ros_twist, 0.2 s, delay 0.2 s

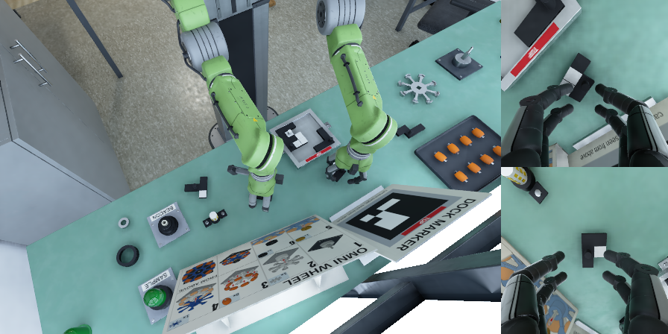R 504 -217 853, 0 0 -100, -76 65 0, 58, tips 18 -37 147, 18 37 147, -18 37 147, -18 -37 147. L 566 28 830, -1 0 -100, 65 76 -1, 32, tips 18 23 147, 18 -25 147, -18 -25 147, -18 25 147. Base. Camera 741 -349 1589, -40 17 -90, 48 88 -5

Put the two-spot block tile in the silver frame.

right_twist: {linear: {x: 0.000, y: 0.000, z: 0.000}, angular: {x: 0.00, y: 0.00, z: 0.00}}
right_gripper: {position: 0.058}
right_thumb: {thumb_x: 0.000, thumb_y: 0.000, thumb_z: 0.000}
right_index: {index_x: 0.000, index_y: 0.000, index_z: 0.000}
right_middle: {middle_x: 0.000, middle_y: 0.000, middle_z: 0.000}
right_ring: {ring_x: 0.000, ring_y: 0.000, ring_z: 0.000}
left_twist: {linear: {x: 0.000, y: -0.001, z: -0.002}, angular: {x: 0.00, y: 0.00, z: 0.00}}
left_gripper: {position: 0.008}
left_thumb: {thumb_x: 0.000, thumb_y: -0.015, thumb_z: 0.000}
left_index: {index_x: 0.000, index_y: 0.000, index_z: 0.000}
left_middle: {middle_x: 0.000, middle_y: 0.000, middle_z: 0.000}
left_ring: {ring_x: 0.000, ring_y: 0.000, ring_z: 0.000}
cmd_vel: {linear: {x: 0.000, y: 0.000}, angular: {z: 0.00}}
